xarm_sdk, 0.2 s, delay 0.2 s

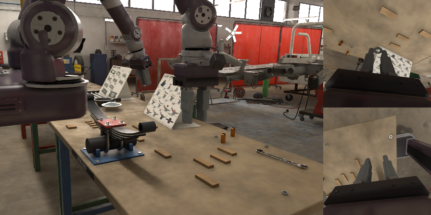R 341 -302 273, 1 0 -100, -100 -1 -1, 32. L 544 315 277, 36 8 -93, -24 97 0, 21. Base. Camera -61 -806 425, 51 83 -20, 85 -52 2
right.set_servo_cartesian([340.7, -301.7, 272.5, -179.6, 0.1, -89.7])
right.set_gripper_position(288)
left.set_servo_cartesian([544.1, 315.2, 277.1, -179.9, 21.4, -166.3])
left.set_gripper_position(188)
base.move(0.0, 0.0, 0.0)

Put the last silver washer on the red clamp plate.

right.set_servo_cartesian([340.3, -301.7, 272.6, -179.7, 0.1, -89.7])
left.set_servo_cartesian([543.7, 315.1, 277.3, -179.9, 21.4, -166.3])
left.set_gripper_position(161)
base.move(-110.1, -22.4, 0.1)
